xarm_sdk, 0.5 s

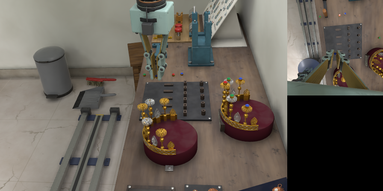R 552 496 145, 0 2 -100, 97 -23 0, 11. Camera 657 -476 730, -13 81 -57, 99 11 -8
arm.set_servo_cartesian([551.8, 496.4, 145.4, -179.9, -1.3, 76.9])
arm.set_gripper_position(55)

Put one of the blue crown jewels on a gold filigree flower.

arm.set_servo_cartesian([578.2, 383.6, 165.3, -180.0, -0.2, 75.1])
arm.set_gripper_position(0)
